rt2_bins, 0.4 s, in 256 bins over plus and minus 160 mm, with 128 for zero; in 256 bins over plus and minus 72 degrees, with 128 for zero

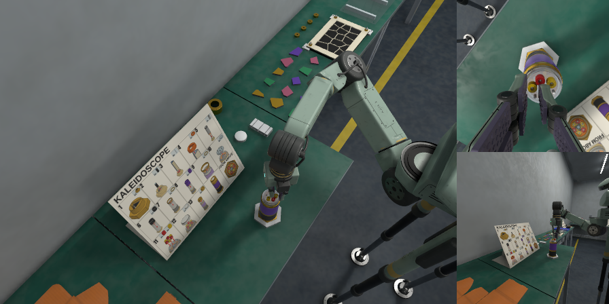R 517 223 178, 0 0 -100, 74 68 0, 14. Base. Camera 357 626 1088, 34 -40 -85, -80 -61 -3

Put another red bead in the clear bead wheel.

0 128 127 133 128 128 129 219 128 128 128
